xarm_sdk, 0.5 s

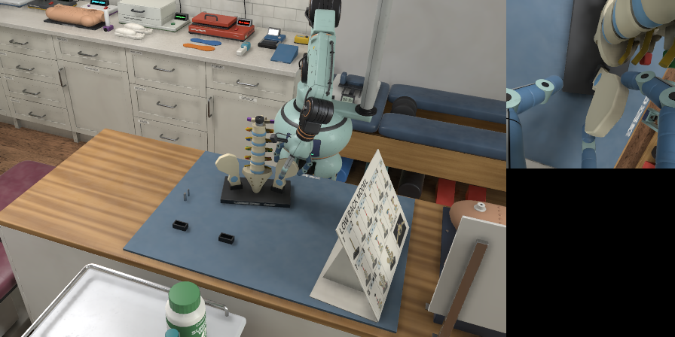R 478 42 148, -2 -33 -94, -100 4 0, 77, tips 0 -44 146, 43 22 146, -43 21 147. Base. Camera 1752 383 1054, -77 -28 -57, -36 93 3
arm.set_servo_cartesian([478.4, 41.5, 147.6, 179.7, -19.2, -92.1])
arm.set_gripper_position(460)
arm.move_thumb(0.0, -43.5, 146.0)
arm.move_index(42.8, 21.6, 146.3)
arm.move_middle(-42.9, 21.4, 146.6)
base.move(0.0, 0.0, 0.0)

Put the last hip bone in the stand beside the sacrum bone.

arm.set_servo_cartesian([479.1, 41.8, 168.3, 179.7, -19.2, -92.1])
arm.set_gripper_position(372)
arm.move_thumb(0.0, -43.5, 145.8)
arm.move_index(34.7, 19.8, 145.6)
arm.move_middle(-34.8, 19.7, 146.1)
